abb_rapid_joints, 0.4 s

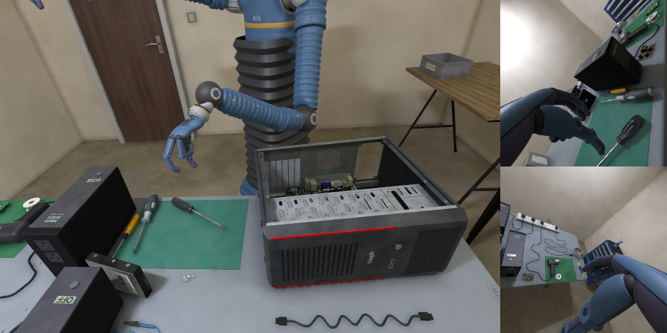R joints 106 19 -84 75 -110 84 -124, 871 11 626, 0 0 -100, 100 0 0, 116, tips 15 -27 139, 23 111 142, 6 111 142, -11 111 137. L joints 20 17 -1 103 0 -71 9, 793 404 163, 25 19 -95, -95 -13 -28, 52, tips 15 -8 144, 24 -75 142, 6 -75 142, -9 -31 71. Torso joints 473. Camera 1057 1096 598, -50 -67 -55, -76 64 -9
T_ROB_R: MoveAbsJ [105.8,18.9,-83.6,75.3,-109.7,84.1,-123.8], vmax, fine, tool0;
T_ROB_R: g_MoveTo 116.2;
T_ROB_R: Set_thumb [15.0,-27.0,138.7];
T_ROB_R: Set_index [23.0,110.7,142.2];
T_ROB_R: Set_middle [6.1,111.0,142.1];
T_ROB_R: Set_ring [-10.6,111.5,137.5];
T_ROB_L: MoveAbsJ [20.0,16.7,-1.4,103.3,-0.1,-71.2,9.3], vmax, fine, tool0;
T_ROB_L: g_MoveTo 51.9;
T_ROB_L: Set_thumb [15.5,-8.1,143.8];
T_ROB_L: Set_index [23.8,-75.1,142.2];
T_ROB_L: Set_middle [6.0,-74.9,142.1];
T_ROB_L: Set_ring [-8.5,-31.3,70.9];
Set_torso [473.3];

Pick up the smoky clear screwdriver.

T_ROB_R: MoveAbsJ [105.9,18.9,-83.6,75.5,-109.7,84.2,-123.7], vmax, fine, tool0;
T_ROB_L: MoveAbsJ [29.8,13.2,-4.5,89.0,-2.5,-83.0,10.0], vmax, fine, tool0;
T_ROB_L: g_MoveTo 51.6;
T_ROB_L: Set_thumb [15.4,-8.1,144.0];
T_ROB_L: Set_index [23.4,-75.0,142.2];
T_ROB_L: Set_middle [6.8,-75.0,142.1];
T_ROB_L: Set_ring [-8.5,-31.3,71.0];
